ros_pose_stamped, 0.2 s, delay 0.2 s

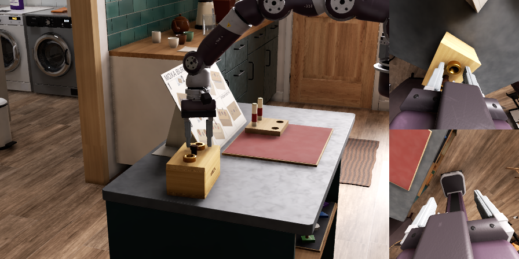R 344 -66 1140, 0 0 -100, 0 -100 0, 94. L 375 598 969, -17 6 -98, -34 -94 0, 48. Base. Camera -934 1178 1495, 87 -38 -32, -40 -92 -1
right_pose: {position: {x: 0.3437, y: -0.0661, z: 1.1395}, orientation: {x: 1.000, y: 0.000, z: -0.001, w: 0.001}}
right_gripper: {position: 0.0940}
left_pose: {position: {x: 0.3748, y: 0.5977, z: 0.9690}, orientation: {x: -0.981, y: 0.172, z: 0.088, w: 0.017}}
left_gripper: {position: 0.0478}
base: {forward: 0.0000, left: 0.0000, turn_left: 0.000}

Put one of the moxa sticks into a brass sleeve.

right_pose: {position: {x: 0.3437, y: -0.0661, z: 1.1395}, orientation: {x: 1.000, y: 0.000, z: -0.001, w: 0.000}}
left_pose: {position: {x: 0.3821, y: 0.5892, z: 0.9903}, orientation: {x: -0.981, y: 0.172, z: 0.087, w: 0.017}}
